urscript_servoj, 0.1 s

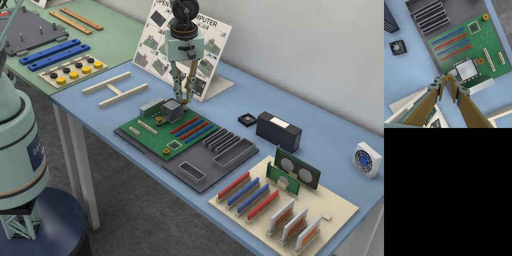R joints -10 31 119 0 30 -92, 664 109 862, 0 0 -100, -98 -21 0, 19. Torso joints 20. Base. Camera 700 -1223 1744, 0 79 -61, 100 1 1
servoj([-0.1693, 0.5336, 2.0818, 0.0033, 0.5280, -1.6113])
rq_move(227)
set_torso([0.020])
set_base([0.000, 0.000, 0.0000])

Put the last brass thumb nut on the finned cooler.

servoj([-0.1711, 0.5404, 2.0846, -0.0076, 0.5192, -1.5994])
rq_move(255)
set_base([0.000, 0.000, -0.0002])
